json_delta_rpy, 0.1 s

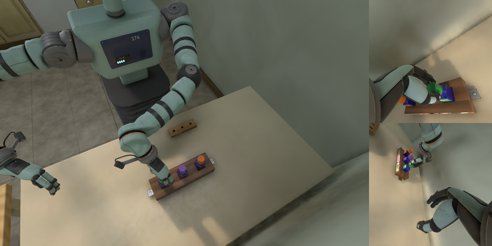R 466 -391 207, 38 -4 -92, 66 71 24, 45, tips 13 10 105, 21 67 105, 5 68 105. L 563 -86 106, 0 0 -100, -88 -47 0, 23, tips 13 -22 105, 20 -57 105, 5 -58 105. Base. Camera 750 -101 724, -48 26 -83, 46 89 1

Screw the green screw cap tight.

{"right": {"position": {"x": 0.0, "y": 0.4, "z": 0.1}, "grip": 0.56}, "left": {"position": {"x": 0.1, "y": 0.4, "z": 0.0}, "grip": 0.24, "thumb": {"thumb_x": 0.7, "thumb_y": 3.4, "thumb_z": 0.1}, "index": {"index_x": 0.1, "index_y": -3.2, "index_z": 0.1}, "middle": {"middle_x": 0.0, "middle_y": 0.8, "middle_z": 1.0}}}
